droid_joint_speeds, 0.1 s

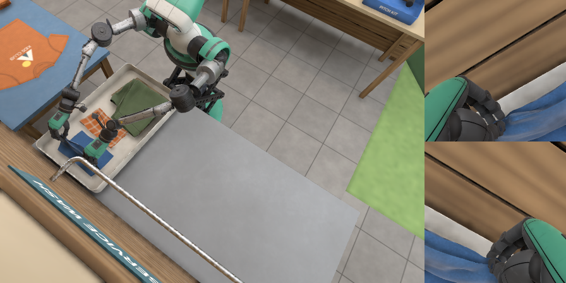R joints 108 16 -123 47 87 -18 45, 811 -106 110, 34 20 -92, 93 9 36, 0, tips 15 49 120, 20 59 126, 3 56 125, -12 51 121, -27 53 109. L joints 110 15 -121 59 52 -34 87, 787 72 109, 38 -13 -92, -93 -9 -37, 0, tips 16 -43 123, 21 -57 125, 4 -57 125, -12 -53 121, -28 -55 109. Torso joints 194. Base. Camera 749 725 1234, -34 -23 -91, -66 75 6

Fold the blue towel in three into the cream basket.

[-0.04, -0.02, 0.05, -0.10, -0.32, 0.18, 0.21, 1.00, 0.000, 0.000, 0.000, 0.000, 0.000, 0.000, 0.000, 0.000, 0.000, 0.000, 0.000, 0.000, 0.000, 0.000, 0.000, -0.03, -0.09, 0.04, -0.23, 0.11, 0.05, -0.14, 1.00, 0.000, 0.000, 0.000, 0.000, 0.000, 0.000, 0.000, 0.000, 0.000, 0.000, 0.000, 0.000, 0.000, 0.000, 0.000, 0.001, 0.000, 0.000, 0.00]
